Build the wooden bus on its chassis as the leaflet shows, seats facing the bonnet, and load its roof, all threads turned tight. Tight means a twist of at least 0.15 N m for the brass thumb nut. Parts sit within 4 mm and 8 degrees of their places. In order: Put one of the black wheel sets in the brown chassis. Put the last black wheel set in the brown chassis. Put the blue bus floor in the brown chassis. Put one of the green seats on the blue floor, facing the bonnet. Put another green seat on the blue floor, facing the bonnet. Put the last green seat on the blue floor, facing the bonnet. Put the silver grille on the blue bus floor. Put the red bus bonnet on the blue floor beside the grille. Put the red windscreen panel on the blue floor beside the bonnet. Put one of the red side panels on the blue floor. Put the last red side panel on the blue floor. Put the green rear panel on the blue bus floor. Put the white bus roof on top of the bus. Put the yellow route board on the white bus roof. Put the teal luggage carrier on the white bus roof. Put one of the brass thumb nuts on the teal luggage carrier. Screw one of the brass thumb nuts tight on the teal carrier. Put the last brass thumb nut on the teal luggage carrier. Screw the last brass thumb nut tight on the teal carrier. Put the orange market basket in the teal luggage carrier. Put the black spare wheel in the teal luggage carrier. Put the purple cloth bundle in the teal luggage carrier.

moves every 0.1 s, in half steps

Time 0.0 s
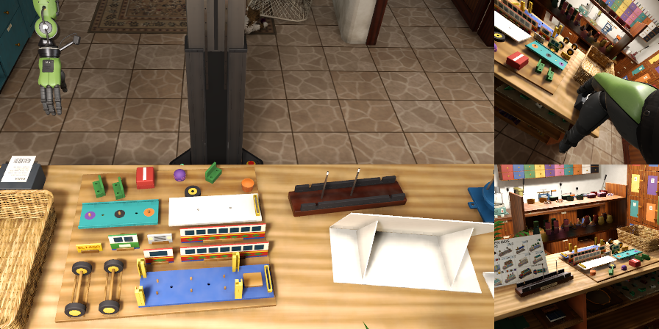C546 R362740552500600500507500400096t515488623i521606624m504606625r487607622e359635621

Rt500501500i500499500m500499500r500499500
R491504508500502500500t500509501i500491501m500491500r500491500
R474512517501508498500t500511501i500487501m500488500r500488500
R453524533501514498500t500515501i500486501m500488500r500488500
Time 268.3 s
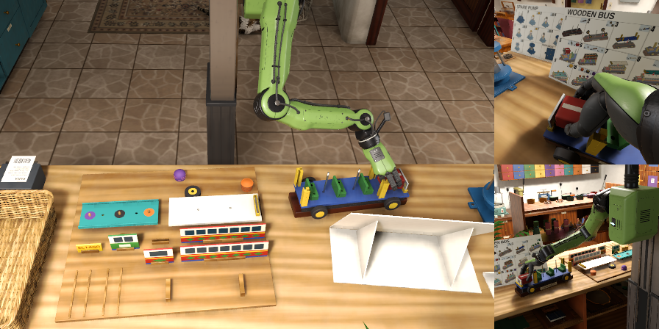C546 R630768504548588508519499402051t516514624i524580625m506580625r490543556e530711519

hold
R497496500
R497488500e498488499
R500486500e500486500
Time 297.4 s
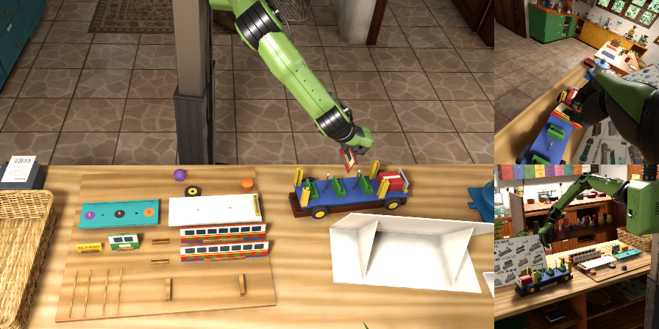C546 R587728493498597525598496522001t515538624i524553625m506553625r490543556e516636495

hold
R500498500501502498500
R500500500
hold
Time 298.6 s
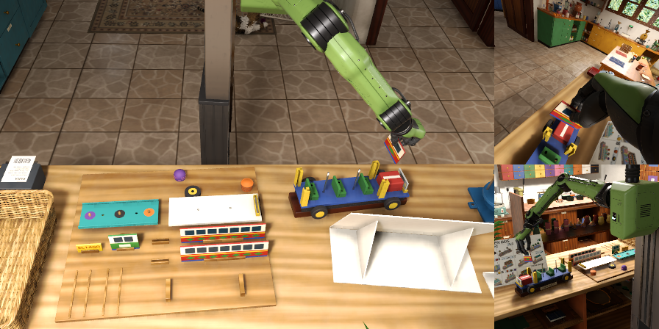C546 R624729504495597526595497531001t515538624i524553625m506553625r490543556e550635497

hold
hold
hold
hold
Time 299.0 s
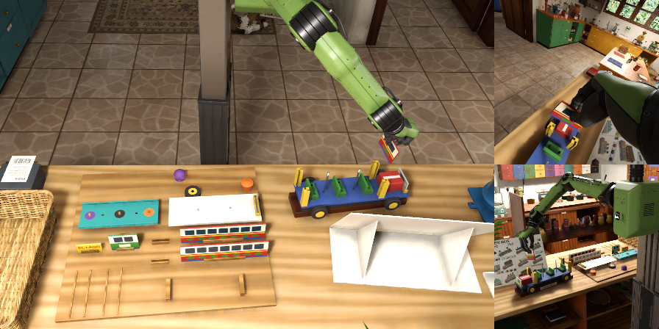C546 R619727502497597526595495531001t515538624i524553625m506553625r490543556e549636497

hold
hold
hold
hold
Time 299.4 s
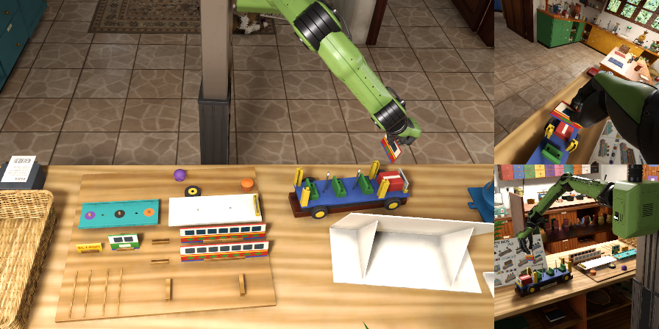C546 R621728503496597526595496531001t515538624i524553625m506553625r490543556e549636497

R500500500
R504502501
R506516502493504499500
R502534504484510497500
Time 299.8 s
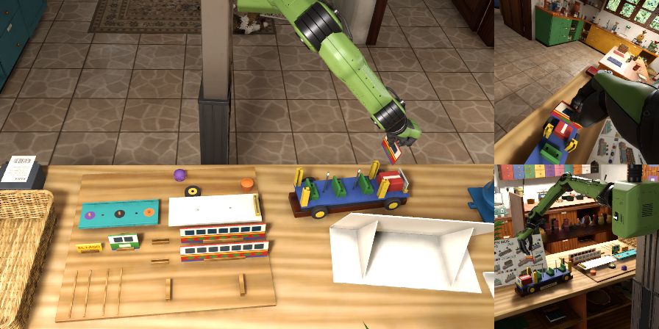C546 R622730503497597522596496529001t515538624i524553625m506553625r490543556e549636497

R499542504477514496500
R498542506476516495500
R496538505474516496500
R493534505476514497500
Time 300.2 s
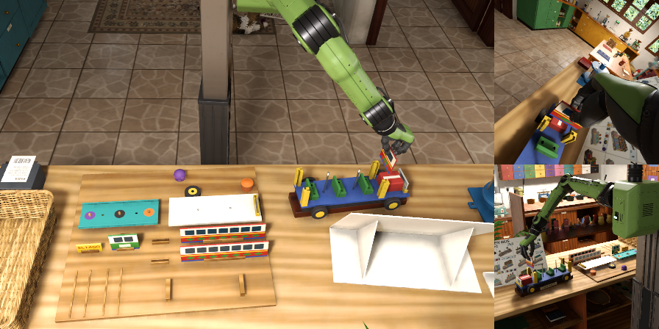C546 R621739503502600505598497519001t515538624i524553625m506553625r490543556e549637497

R493520502483508498500
R496508502
Rt502510497m500494497
hold
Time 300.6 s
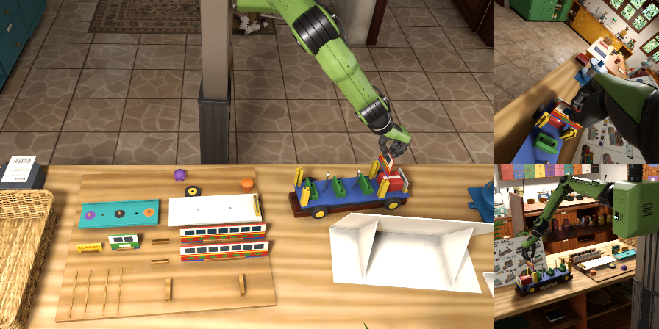C546 R620741503502600500599498516001t516538624i524553625m506553625r490543556e549638497

hold
hold
R500502500
R500504500
R500506500
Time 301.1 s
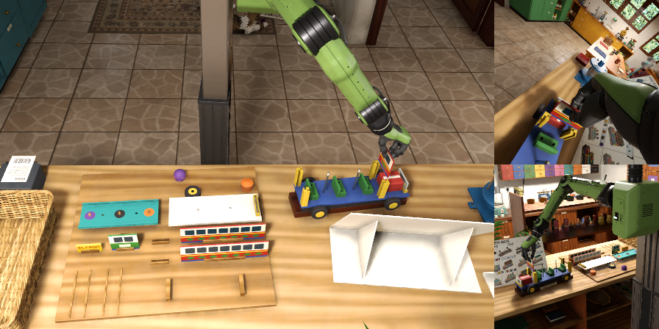C546 R620741503502600500599498517001t516538624i524553625m507553625r490543556e549638497

R502506501
R502506501
R502508501
R500508500
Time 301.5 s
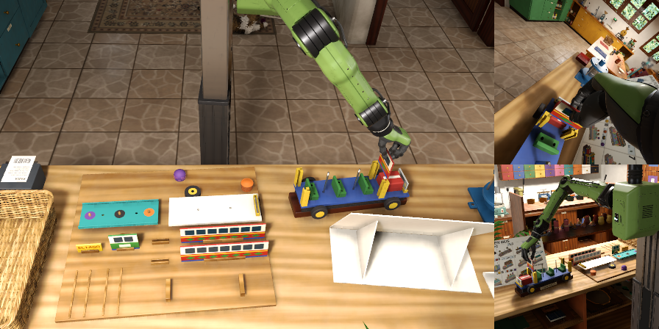C546 R620743503502600500599498517001t516538624i524553625m507553625r490543556e549640497

R500510500
R500510500
R499510502
R499508502
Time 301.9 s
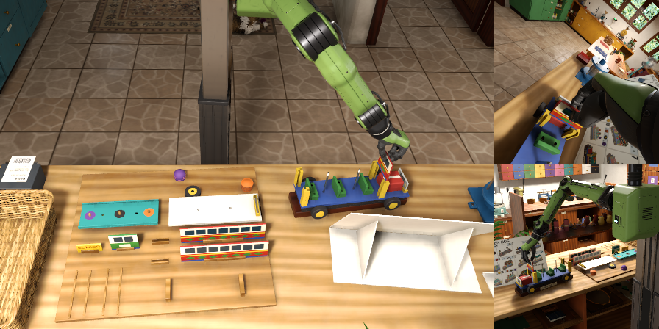C546 R620745503502600500599498517001t516538624i524553625m507553625r490543556e549642497

R500508500
R500508500
R500506500
R502504501
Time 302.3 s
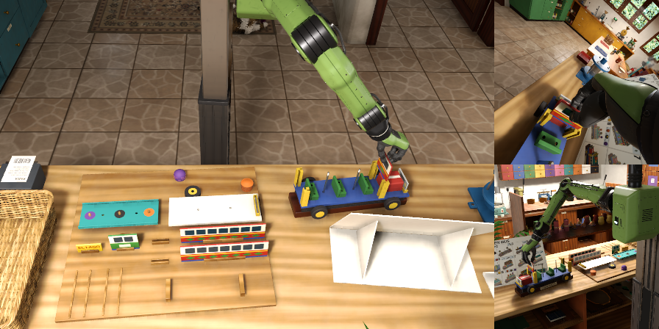C546 R620747503502600500599498517001t516538624i524553625m507553625r490543556e549644497

hold
hold
R499500502
hold
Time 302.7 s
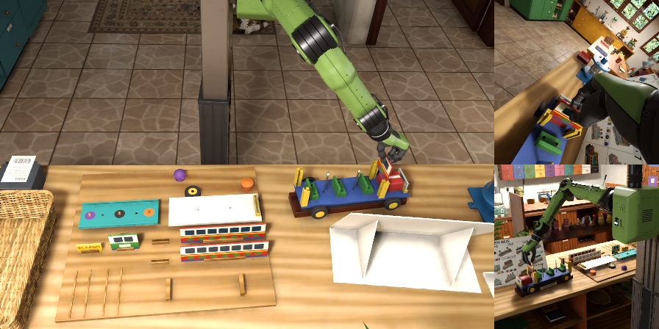C546 R620747503502600500599498517001t516538624i524553625m507553625r490543556e549644497

hold
hold
R500504500
R500518500e500520500
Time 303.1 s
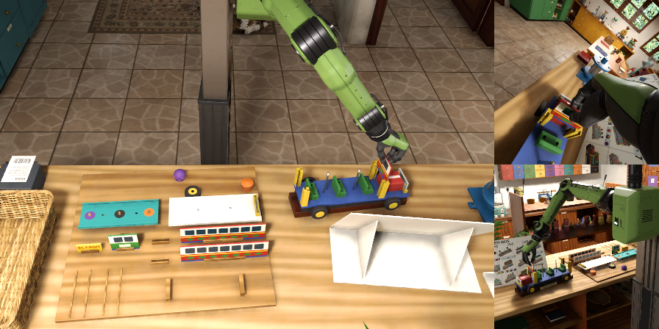C546 R620748503502600500599498517001t516538624i524553625m507553625r490543556e549644497

R500536500e500534500
R503550500e503544500
R503554500e503546500
R503552500e502546501
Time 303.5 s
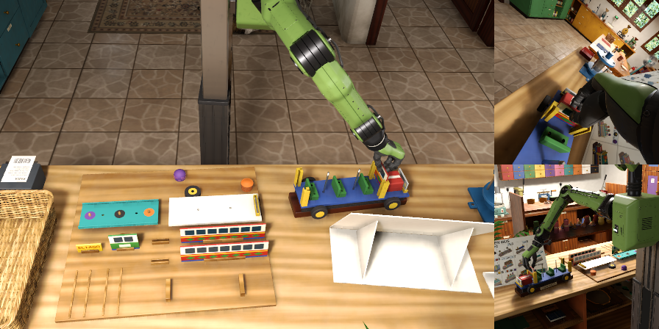C546 R620758503502600499599498516001t516538624i524553625m507553625r490543556e549653497

R503542500501500498500e498544499
R503524500e498530499
hold
hold
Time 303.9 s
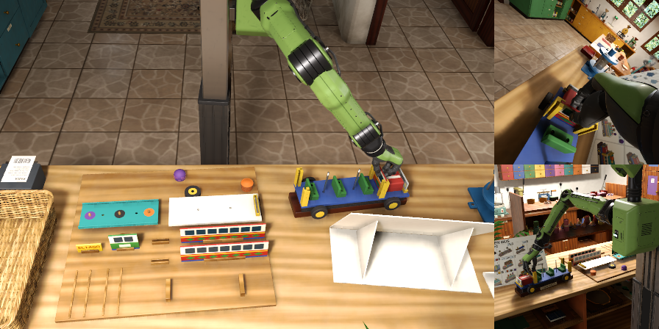C546 R620762503503600500599497516001t516537624i524553625m507553625r490543556e549659497

hold
hold
Rt501507498i499497499m499496498
Rt500502500i500499500m500499500
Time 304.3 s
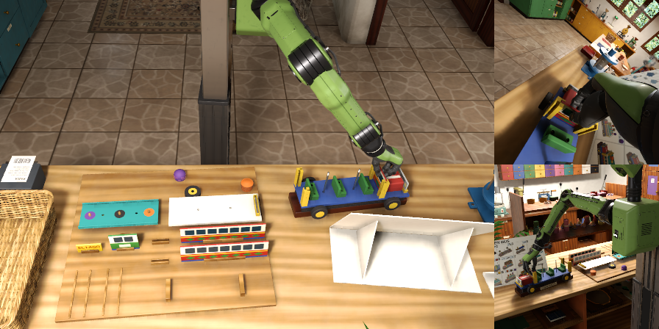C546 R620762503503600500599498516001t516537624i524553625m506553625r490543556e548659497

Rt500499500i500501500m500501500
Rt500498500i500502500m500502500
Rt500497500i500504500m500504500
Rt500496500i500505500m500505500
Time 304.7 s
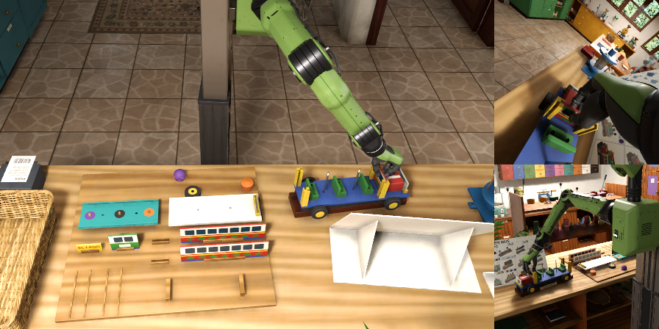C546 R620762503502600500599498516007t515534624i524556625m507556625r490543556e548659497

Rt500496500i500507500m500507500r500498505
Rt500498500r500497506
Rr500498507
Rr500500505
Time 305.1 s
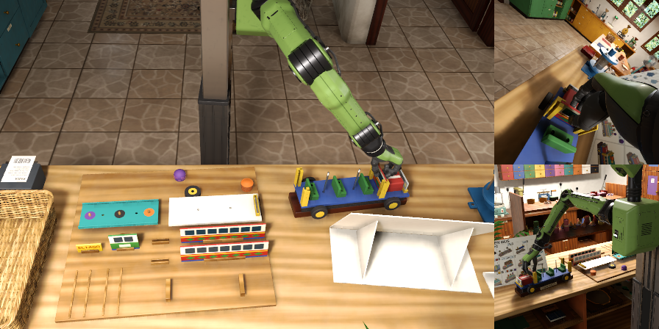C546 R620762503502600500599498516016t515531624i524562625m507562625r490540563e548659497

Rr500500504
R502496501503498500500
R502492501508496499500
R501488498513494501500
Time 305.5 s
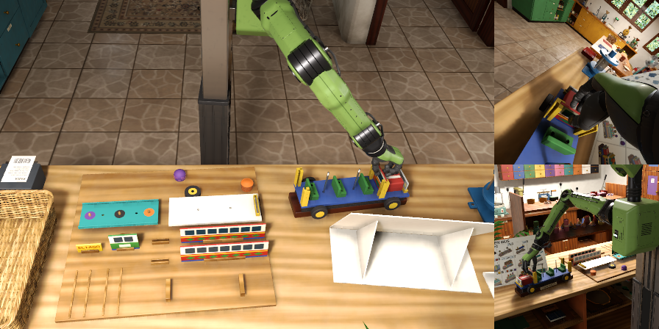C546 R621761503502600504598497518016t515531624i524562625m507562625r490540566e548659496

R500482497516490500500
R501472496521488500500
R503462497523486501500
R504454495520482504500
